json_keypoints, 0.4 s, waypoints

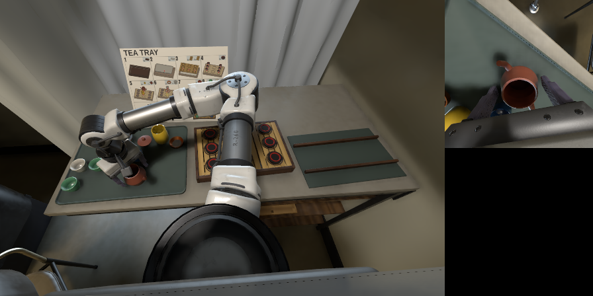R 549 287 46, 0 1 -100, -76 65 0, 86. Base. Camera 242 -5 604, 58 -4 -82, -6 -100 0
{"arm": {"points": [548.8, 286.2, 166.1, 589.3, 252.6, 46.0, 509.1, 321.5, 46.2]}, "base": [0.0, 0.0, 0.000]}

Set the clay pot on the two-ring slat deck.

{"arm": {"points": [548.7, 286.1, 144.1, 589.4, 252.7, 24.0, 509.1, 321.6, 24.2]}, "base": [0.0, -0.1, 0.000]}
